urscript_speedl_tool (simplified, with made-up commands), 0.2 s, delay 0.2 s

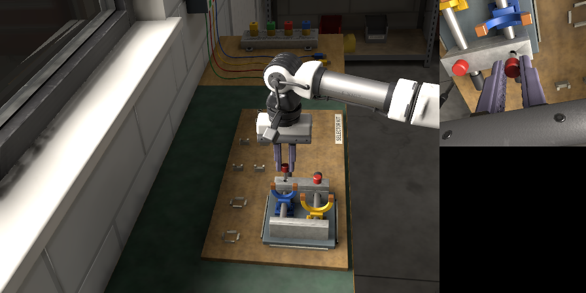R 81 662 861, 0 100 0, -98 0 18, 16. Camera 782, -5 57 82, 100 9 0

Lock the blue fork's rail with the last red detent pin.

speedl(in_tool([0.001, 0.000, 0.017, 0.00, 0.00, 0.00]), a=5)
rq_move(254)
